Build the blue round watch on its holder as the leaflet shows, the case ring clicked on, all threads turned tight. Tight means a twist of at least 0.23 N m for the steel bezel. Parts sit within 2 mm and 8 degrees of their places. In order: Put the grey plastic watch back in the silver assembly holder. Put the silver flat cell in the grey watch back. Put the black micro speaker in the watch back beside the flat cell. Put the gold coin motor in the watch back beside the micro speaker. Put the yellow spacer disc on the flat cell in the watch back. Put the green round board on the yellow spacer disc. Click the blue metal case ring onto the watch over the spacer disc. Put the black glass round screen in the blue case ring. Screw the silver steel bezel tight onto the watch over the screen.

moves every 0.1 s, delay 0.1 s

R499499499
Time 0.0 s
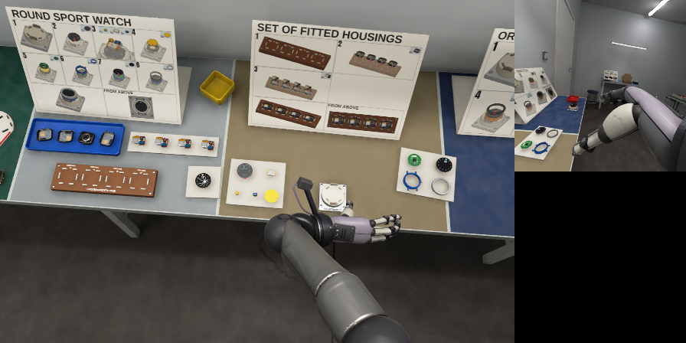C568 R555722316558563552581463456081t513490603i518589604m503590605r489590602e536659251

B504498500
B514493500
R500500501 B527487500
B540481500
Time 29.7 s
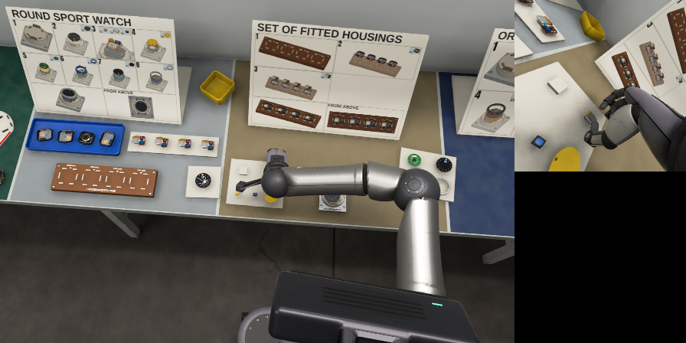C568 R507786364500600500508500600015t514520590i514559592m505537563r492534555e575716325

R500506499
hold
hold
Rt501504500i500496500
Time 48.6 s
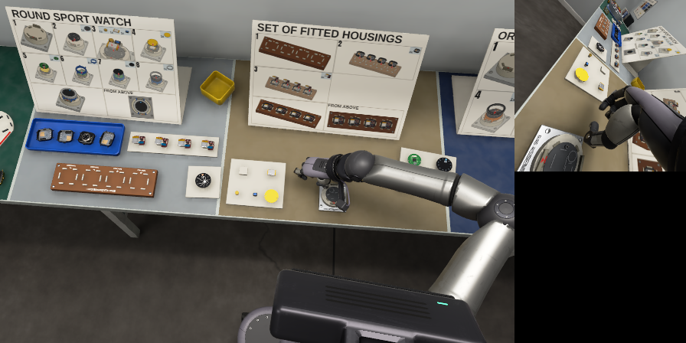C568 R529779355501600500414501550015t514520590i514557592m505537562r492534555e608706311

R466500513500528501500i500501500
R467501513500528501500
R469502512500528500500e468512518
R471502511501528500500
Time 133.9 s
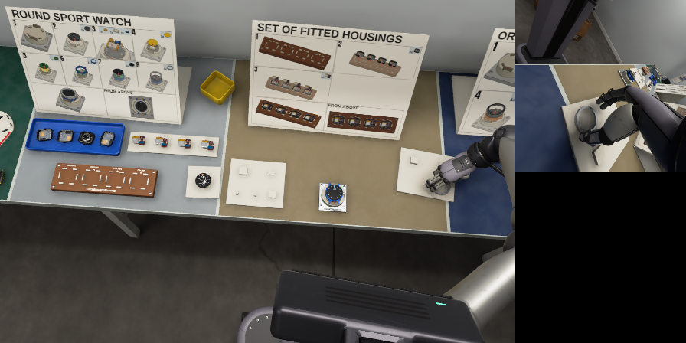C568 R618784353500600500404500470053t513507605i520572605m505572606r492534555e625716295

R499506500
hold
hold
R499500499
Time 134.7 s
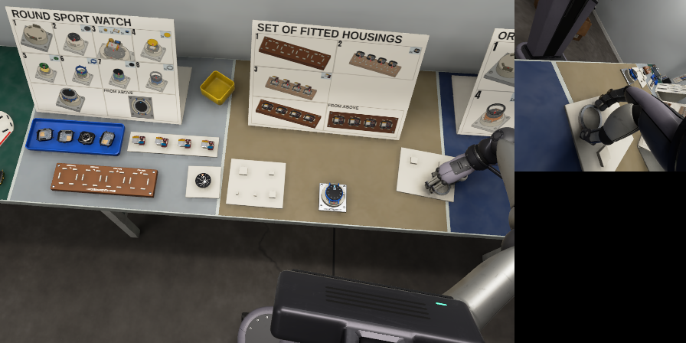C568 R618786353500600500404500471045t513510605i520568605m505567606r492534555e624717295

Rt500504500i500495500m500494500
Rt500499500i500495500m500499500
Rt500507499i500498500m500497499
Rr500500498
Rt501509499i500498500m500495499
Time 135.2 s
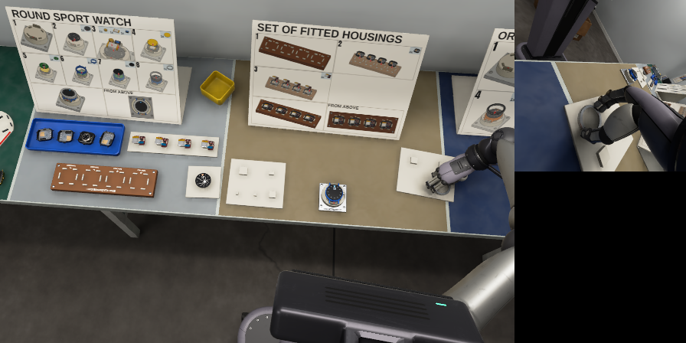C568 R618786353500600500404500471039t512513604i520564605m505564605r492534555e624716295

Ri500496499m500495499r500500498
Rt500506499m500495499r500501498
Rt500506499i499496499m500494498
Rt500507499r500501498
Rt501509499i499496500m500493498
Rt501510499
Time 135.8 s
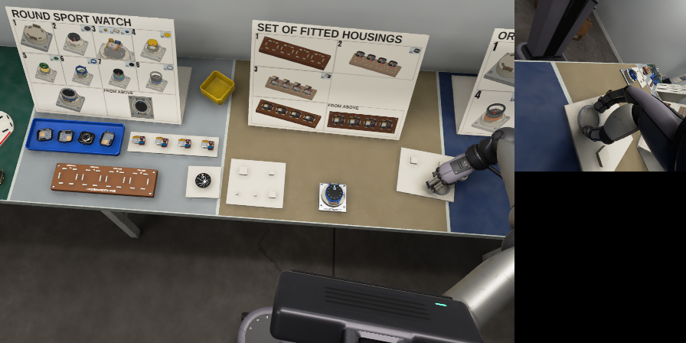C568 R618785353500600500404500471033t513516604i519560605m505563605r492535551e624716295

Rt501511498i500496500m500492498r500500499
R499498500t501512498
R499494500t501513497i500495499m500491498r500500498
R497488499t501515497
R493482499500498500500
R479480497500494500500t501517496i499493499m500490497r500501499
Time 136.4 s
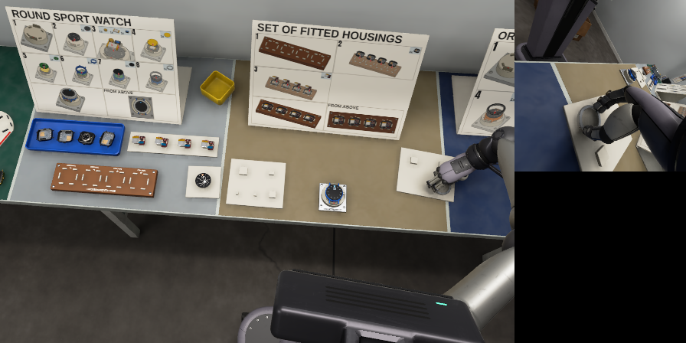C568 R618784353500600500404500471033t512516604i520560605m505563606r492535549e625715295

R465481496500490500500
R449483495500485500500t502519495i499492498m500489496r500501499e500493500
R438485495500483500500
R431487494500481500500
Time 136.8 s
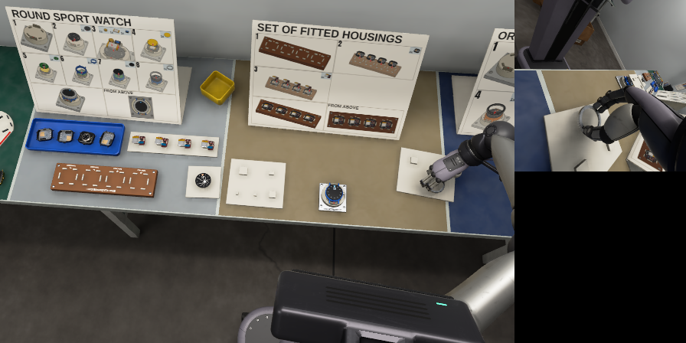C568 R607778352500600500408500461033t512516604i520560605m506563606r492536548e625712294

R428489493500481500500
R427490493500480500500
R427491492500480500500
R427493493500480500500
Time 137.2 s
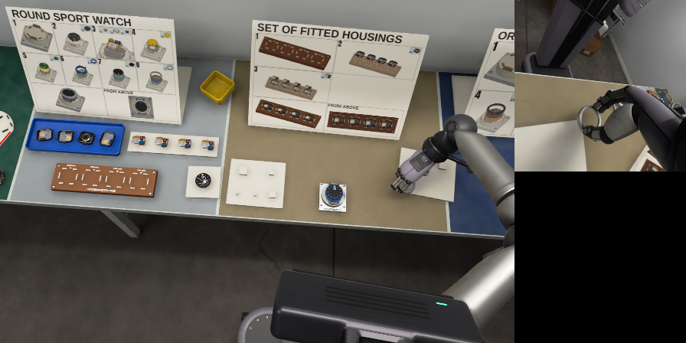C568 R586775350500600500418500443033t512516604i520560605m506562605r492536548e621710300

R427494492500480500500
R428495493500480501500e468497530
R431497493500481501500e465499530
R439499493499481501500e465500527
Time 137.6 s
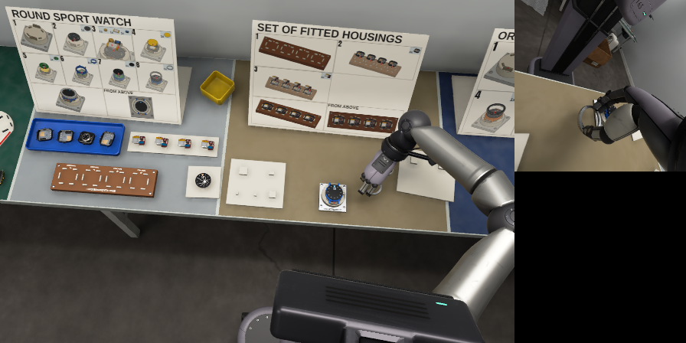C568 R564773349500600500432501427033t512516604i520560605m506562605r492536548e611708308

R448502494500481500500e465502525
R461504496500482500500
R473506497500485500500
R484505498500490501500
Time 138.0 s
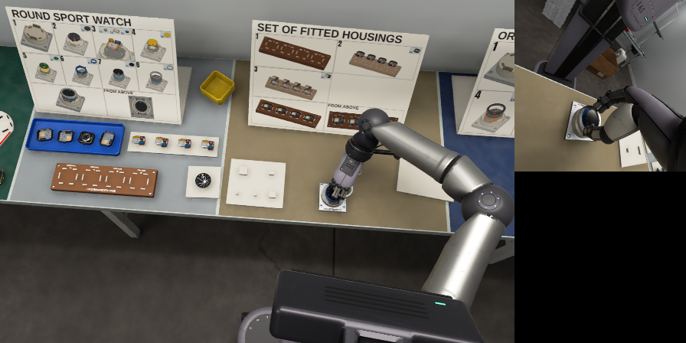C568 R549774347500600500448500415033t512516604i520560605m506562605r492536548e602709315

hold
hold
hold
hold
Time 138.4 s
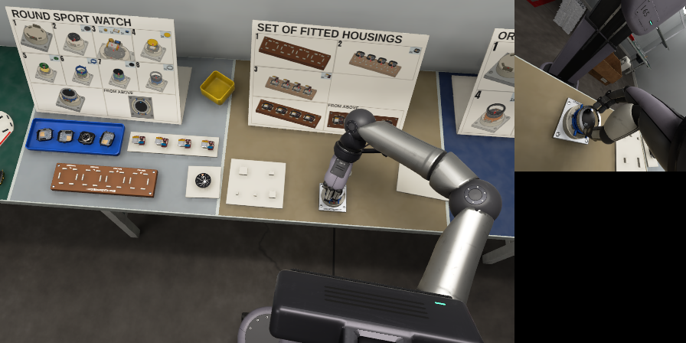C568 R546775347499600500453499412033t512516604i520560605m506562605r492536548e600709316

R499499499e497493501
Re492483502
Re486471502
Re481466502
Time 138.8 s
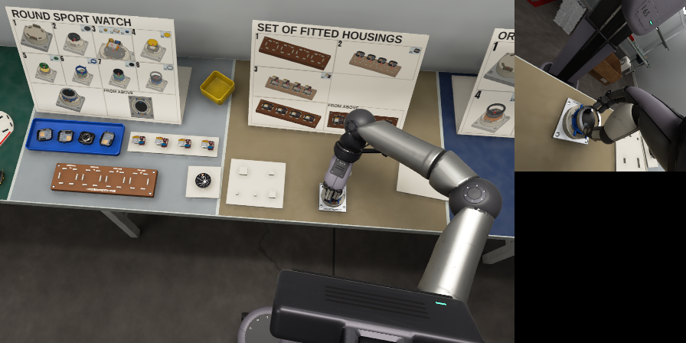C568 R546775347499600500453499412033t512516604i520560605m506562605r492536548e598705317

Re476464502
Re472464501
Re468466501
Re465468500
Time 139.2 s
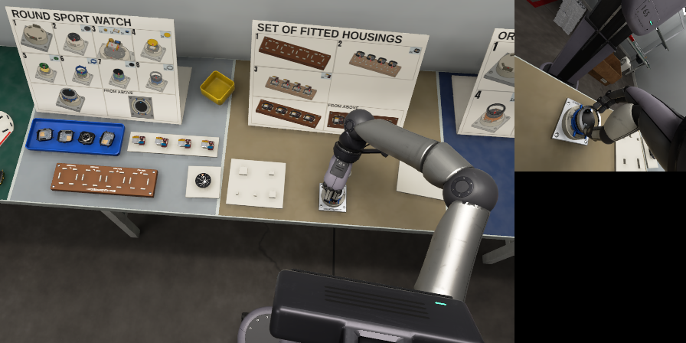C568 R546776347499600499454499411033t512516604i520560605m506562605r492536548e590695317

Re462470499
Re460474499
R500499500e467481499
Re478488499
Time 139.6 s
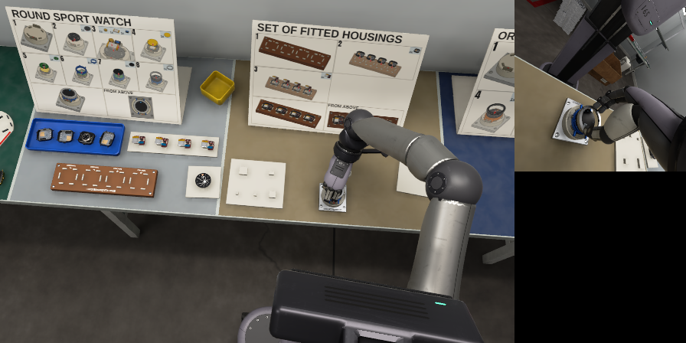C568 R546775347499600500453499411033t512516604i520560605m506562605r492536548e579686317

hold
R500499500500500499500
hold
hold
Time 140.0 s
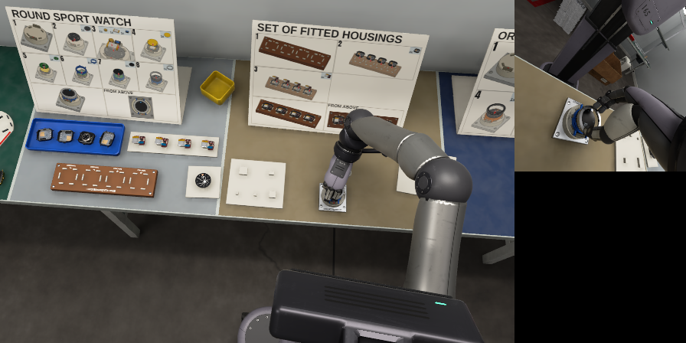C568 R546775347500600500453500412033t512516604i520560605m506562605r492536548e576685317

hold
R500502498
R500504498
R499506498
R499507498
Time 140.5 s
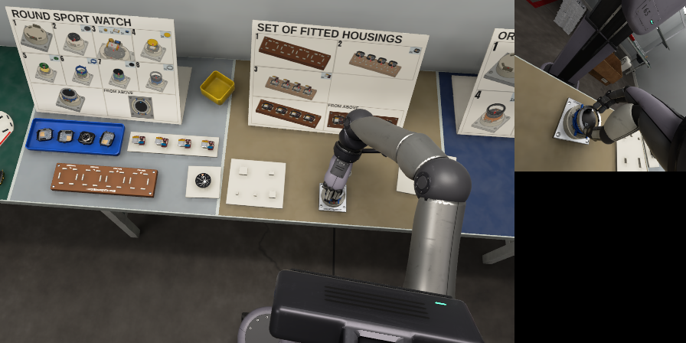C568 R546776347500600500453500412033t512516604i520560605m506562605r492536548e576686317

R499506499
R499505499
hold
hold
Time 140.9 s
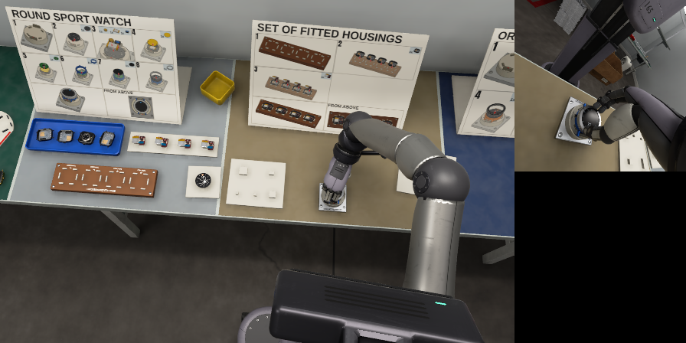C568 R546778347500600500453500412033t512516604i520560605m506563605r492536548e576687318

hold
R499501499501508500500
R499501500501519500500
R499501500501538500500
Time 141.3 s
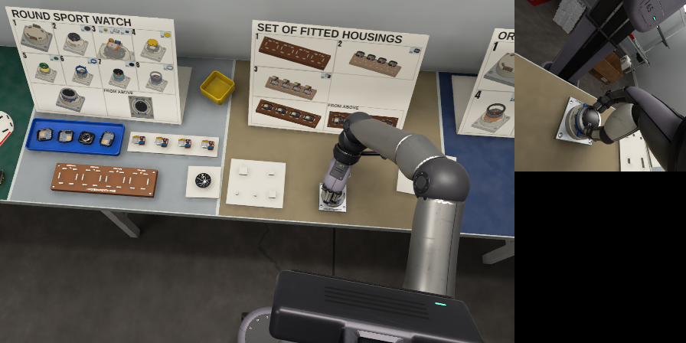C568 R546778347500600500448500414033t511516604i520559605m506562605r492536548e577686317

R499501500500555500500
R499501501500568500500
R499501501500574500500e534479476
R499501501500577500500
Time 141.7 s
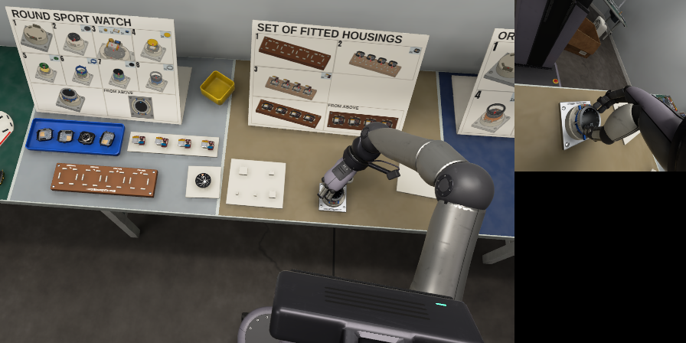C568 R546778347500600501409500459033t511516604i520559605m506562605r492536548e586681312

R500501501500578500500
R500501501499578501500
R500501501499578501500
R501501500499577501500
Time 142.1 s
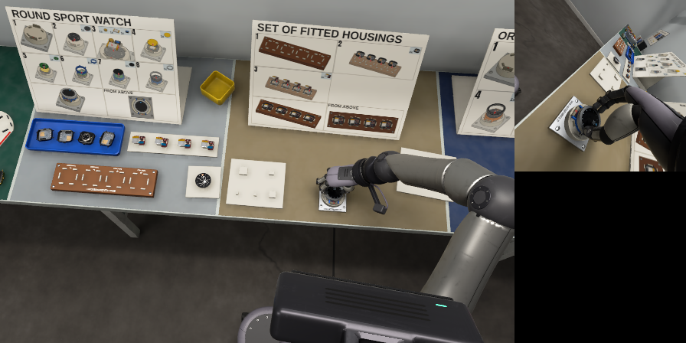C568 R545778347500600501408499538033t511515604i520559605m506561605r492536548e597677305

R501501499499577500500e545530490
R502501499499577500500
R502501499499578500500
R502501499500578500500
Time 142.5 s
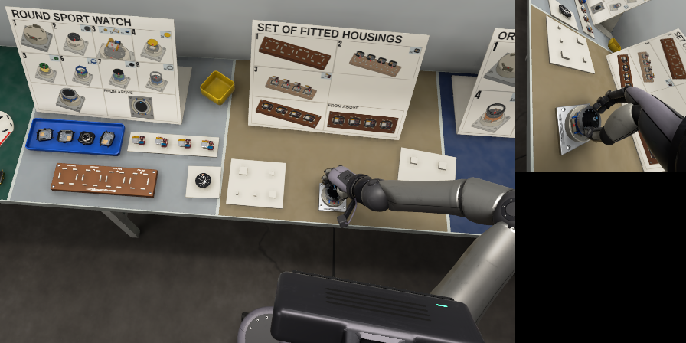C568 R546778348500600500463500593033t510515604i520559605m506562605r492536548e606685303

R502501498500578500500
R501501498501578499500e456512533
R501500498501577499500
R500500497500577499500
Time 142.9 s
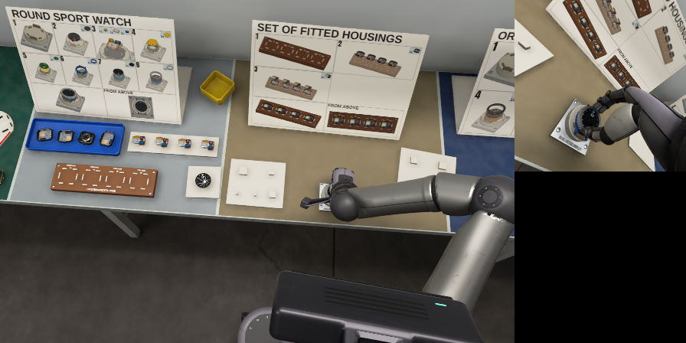C568 R547778348499600500542501591033t510515604i520559605m506562605r492536548e595688312

R500500497500577499500
R499500497500578499500
R499500497500578499500
R498500497500578500500
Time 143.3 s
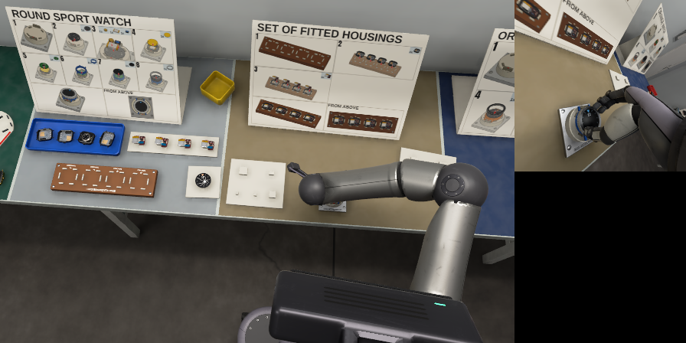C568 R547778348500600500595500533033t510515604i520559605m506562605r492536548e584693319

R498500497500577500500
R498500497500577500500
R497500498499577500500
R497500498499577500500
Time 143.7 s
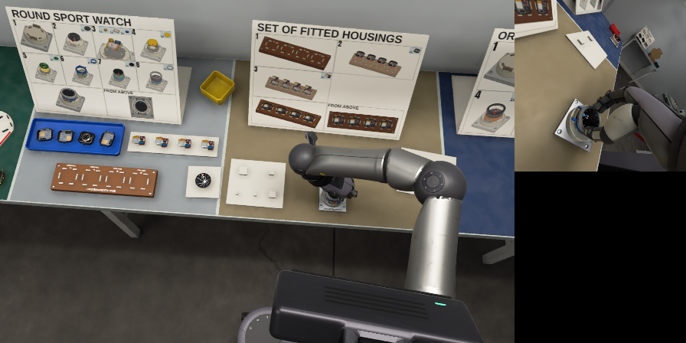C568 R547778347500600501589501454033t510516604i520559605m506562605r492536548e580700322

R497500498499577500500
R497500499500578500500
R497500499500578500500
R497500500500578500500
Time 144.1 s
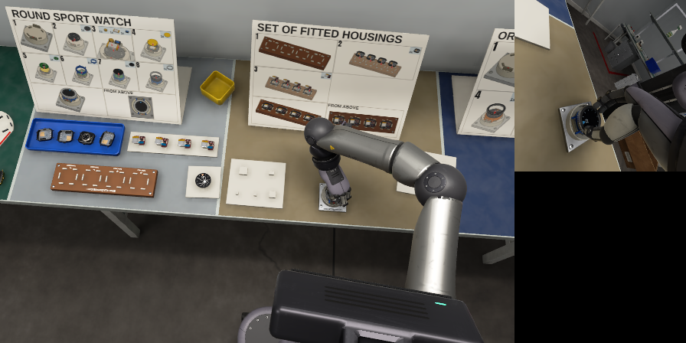C568 R547778346500600501529500404033t511516604i520559605m506562605r492536548e584704322

R498500500500578500500
R498500500500578501500
R498500501500578501500
R498500501500578501500
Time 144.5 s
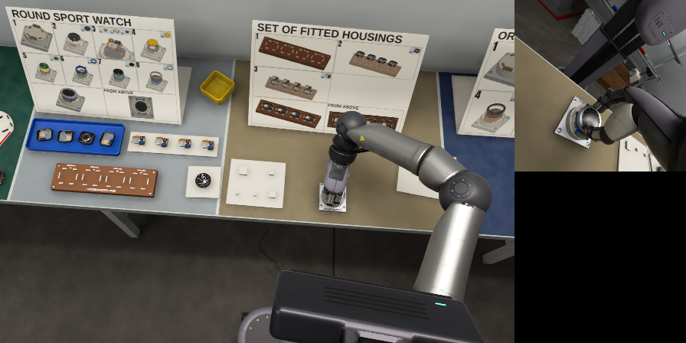C568 R546778346500600501451501413033t511516604i520559605m506562605r492536548e598704317

R498500501499578501500
R499500501499578501500
R499500501500578501500
R499500501500578501500
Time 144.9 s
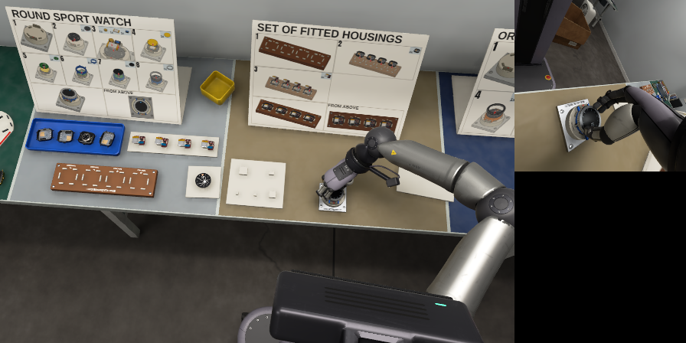C568 R546778347501600500403501475033t511516604i520560605m506563605r492536548e611700307

R499501500500575501500
R499500500500563502500
R500500500500548502500
R501500500501530501500
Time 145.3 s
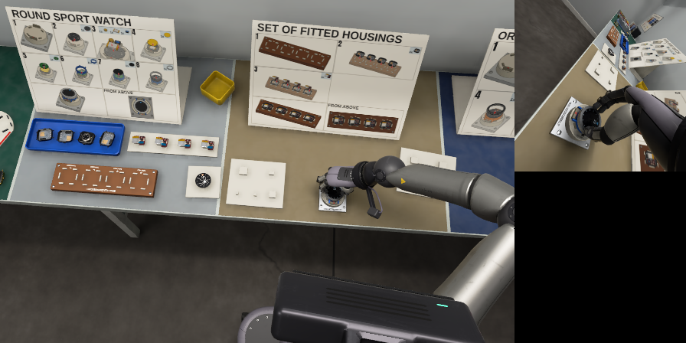C568 R546778347500600500410500543033t510516604i520559605m506562605r492536548e608685302

hold
hold
hold
R500500500500501500500
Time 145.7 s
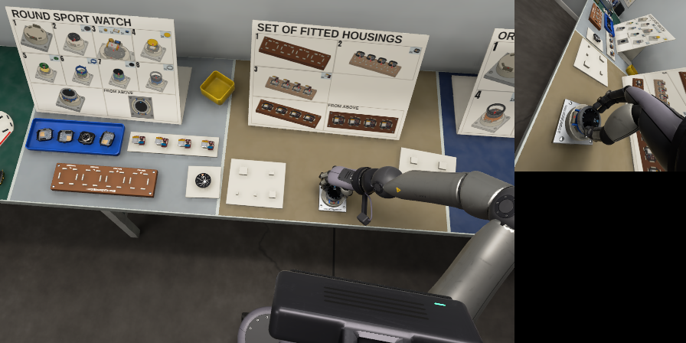C568 R546778347500600500417500555033t511516604i520559605m506562605r492536548e603679302

hold
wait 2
Rm499489497r500500499
Rt503514497i499497499m499493498r500499501
Rt502502500i499504501m500501500r500498505
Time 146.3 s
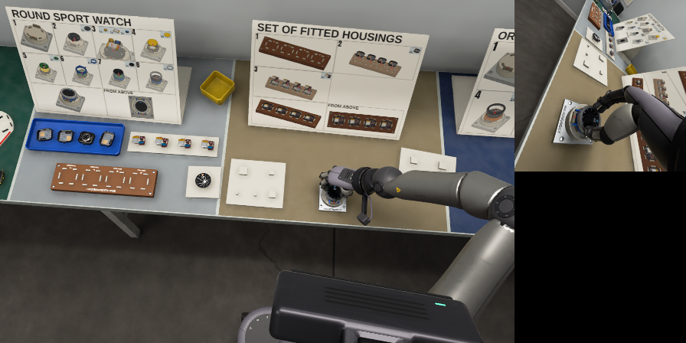C568 R546778347500600500417500556033t511516604i520560605m505562605r492536548e603679302

Rt502494500i500509500m500506500
Rt502493500i500510500m500507500r500499505
Rt501491500i500509500r500499504
R499499499i500503500m500502500
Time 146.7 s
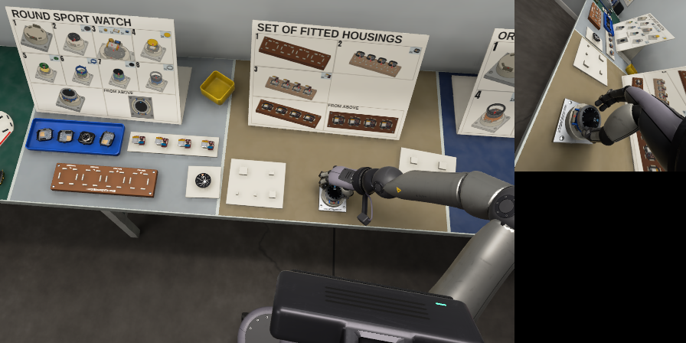C568 R546778347500600500417500556047t513510604i520569605m505569605r492534554e603679302

hold
Rt500501500i500499500
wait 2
R498500499500492500500t500497500i500503500m500503500
R498500498500481500500
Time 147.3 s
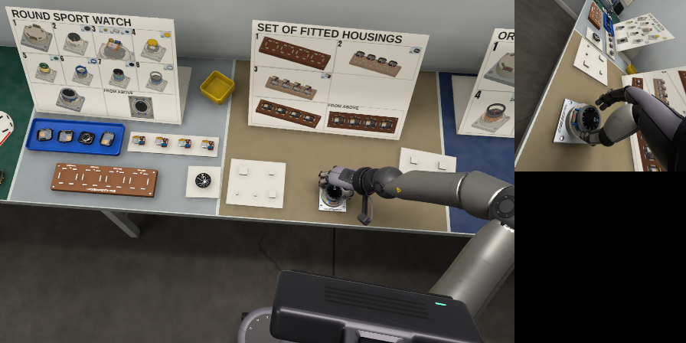C568 R546778347500600500417500556048t513509604i520570605m505569605r492533555e603680302

R498500498500462500500m500503500
R501499499500445500500e537566503
R503499501500433500500
R503498501500427500500
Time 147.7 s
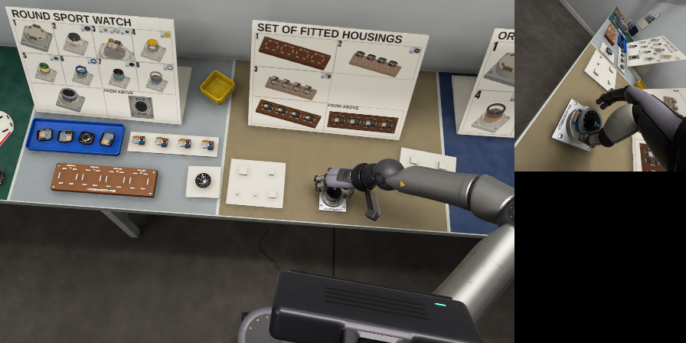C568 R545779347501600500402501519054t513506604i520573605m505573605r492533555e614696303

R500498499500424501500
R499498498500423502500
R499498498499422502500
R499499498499422501500
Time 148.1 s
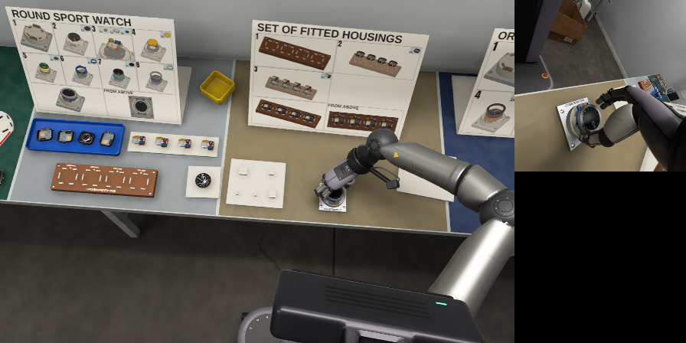C568 R546779347501600501417501444054t513506604i520573605m505573605r492533555e605705312

R499499498499422500500
R499499498500423500500
R500499499500423499500
R500499499500423499500
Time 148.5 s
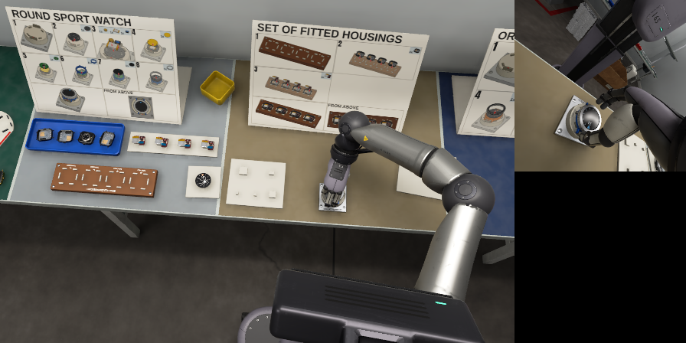C568 R546779347499600500483500401054t513506604i520573605m505573605r492533555e591707320

R500499499500422499500
R500498500500423499500
R500498500500423499500
R500499500501423499500
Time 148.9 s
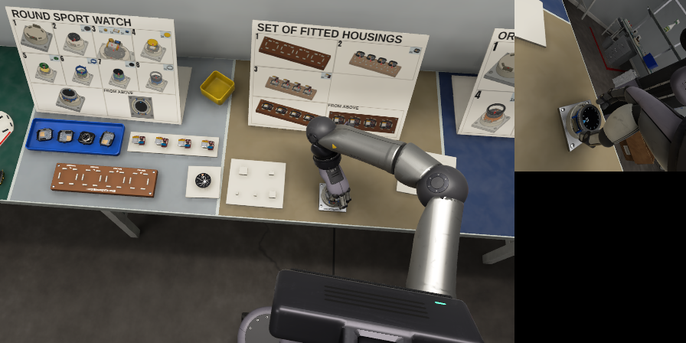C568 R546779347499600500560501420054t513506604i520573605m505573605r492533555e582704322

R500499500501423499500
R499499499500423499500
R499499499500423499500
R499499499500423499500
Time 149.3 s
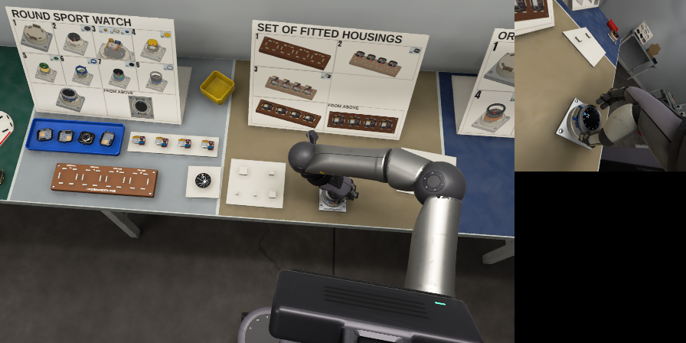C568 R547779347499600500599501489054t513506604i520573605m505573605r492533555e582697321

R499499500500423500500
R499499499500423500500
R498499499500423500500e542485478
R498499498500423500500
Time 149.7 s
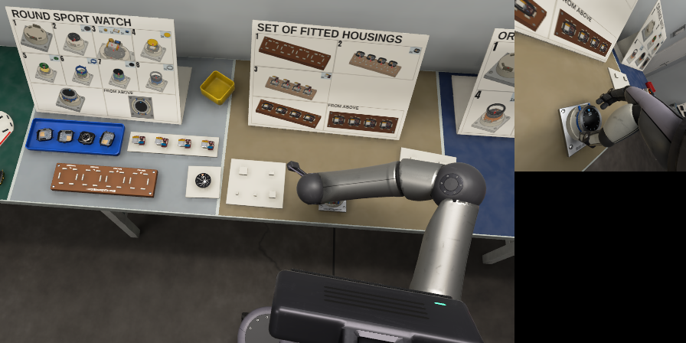C568 R547779347499600500577501564054t513506604i520573605m505573605r492533555e590691316

R498499498500423500500
R498498498501423500500
R498498498501423500500
R498499498501423500500e533489469
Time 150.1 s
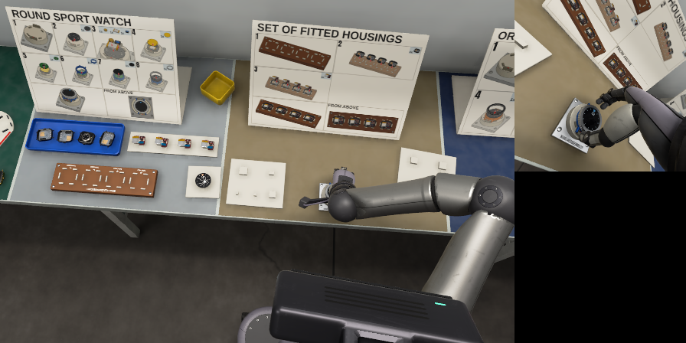C568 R546779347500600499506501600054t513506604i520573605m505573605r492533555e605688307

R498499499501422500500
R498499500501423501500
R499498501501423501500
R501496502501424501500
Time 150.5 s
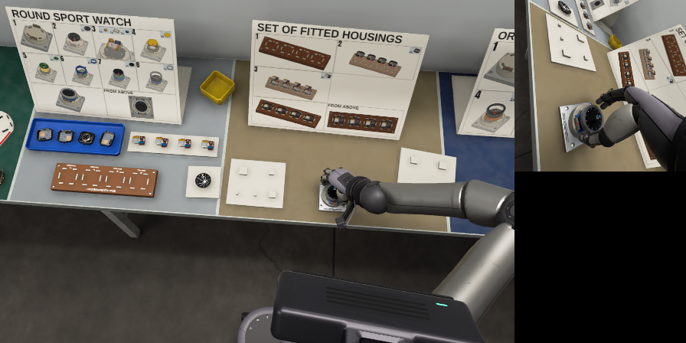C568 R545779346501600499431501573054t513506604i520573605m505573605r492533555e603680303

R501496501501423501500
R502497499499425500500
R502500497499437500500
R502503497498453499500
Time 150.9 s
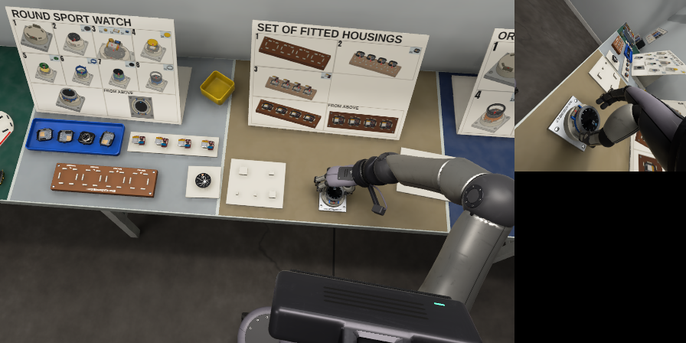C568 R546778347499600502400499501054t513506604i520573605m505573605r492533555e587677309

R500503497499471500500
hold
R499500499
Rt500506500i500495500m500496500
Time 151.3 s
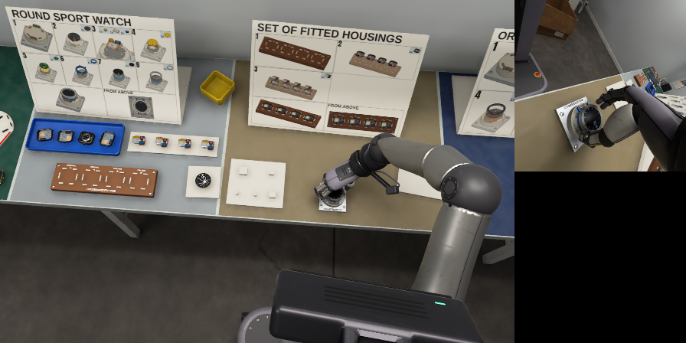C568 R546779347499600500405500469054t513506604i520573605m505573605r492533555e585680312

Rt500507500i500494500m500495500
Rm500495500
Rt500500501i500495500m500495500
Rt500499500i500499500m500495500
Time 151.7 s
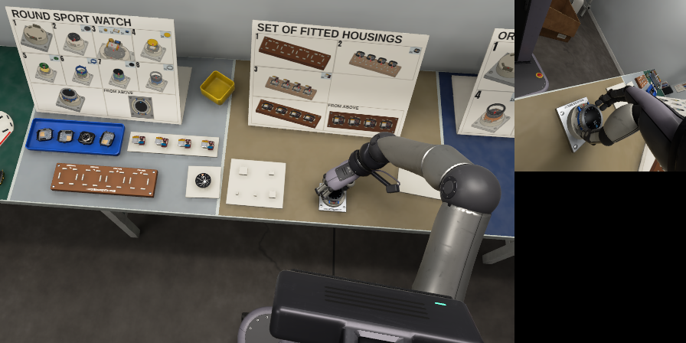C568 R546779347499600500405499468045t513510604i520568605m505568605r492533555e584680312

Rt500501500m500499500
Rt501515498i500496500m500496499r500501499
Rt502527495i499489499m500491498r500500497
Rt503532491i499485497m500486496
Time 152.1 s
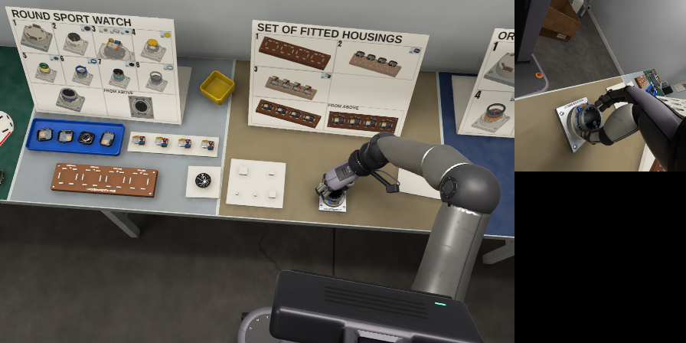C568 R546779347499600500405499468037t513516604i520565605m505565605r492534554e585680312

Rt502522495i499489498m500490497r500500498
Rt502521494i499491498m499489496r500500498
Rt502523493r500500498
Rt502524493i499490498m499488496r500500498
Rt503525492r500500498
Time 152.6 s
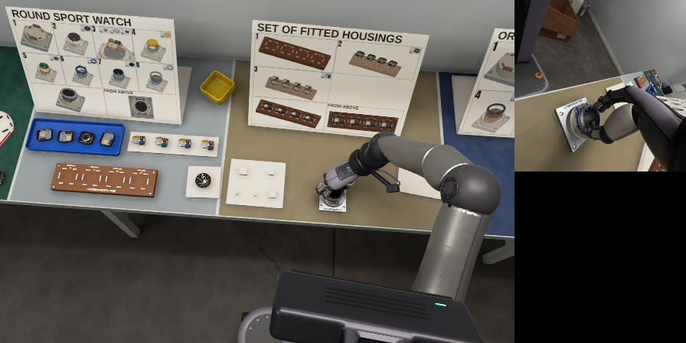C568 R546779347499600500405499469033t512517604i519562605m505564605r492534550e585679312

hold
R499502499500502499500r500501498
R499502499500508499500
R499502499500519499500e505494495
R499502500500538500500
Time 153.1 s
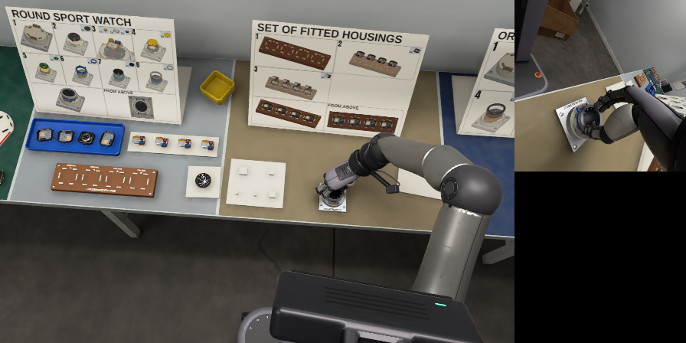C568 R546779347500600500403500475033t512517604i520562605m505564605r492535548e585679311

R499502500500556500500r500501499
R499502501500569500500
R499502500500575500500
R499503499499576500500
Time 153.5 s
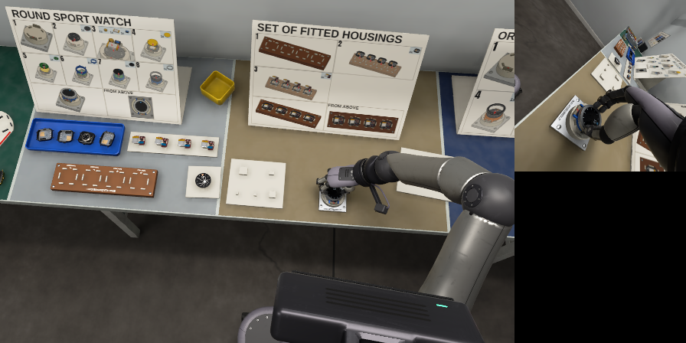C568 R546779347500600501407499536033t512516604i520561605m505563605r492536547e595676305

R500503498498576500500
R501502499498577500500
R502502499499578500500e518545512
R502502499500579500500
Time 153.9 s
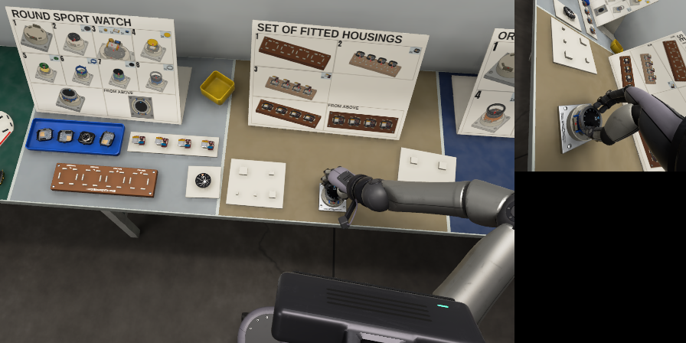C568 R546779347500600499460501592033t509517604i520560605m504564604r492536547e609688303

R502502499501580500500
R501502499501580500500
R501502498501579500500e450513534
R500502498500579499500
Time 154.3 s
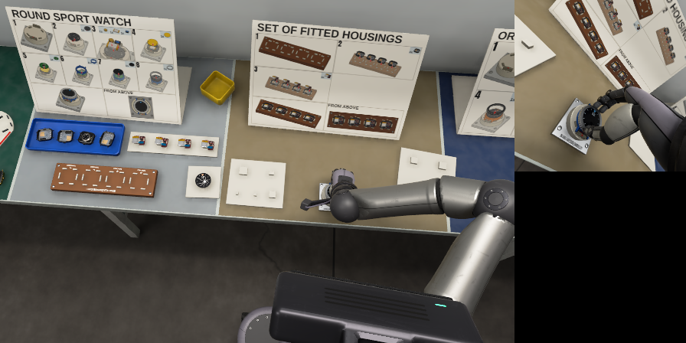C568 R546779347499600500541501591033t510517604i520561605m504564604r492536547e599693313

R500502498500579499500
R499502498500579499500
R499502497500579499500e467526518
R499502497499579499500
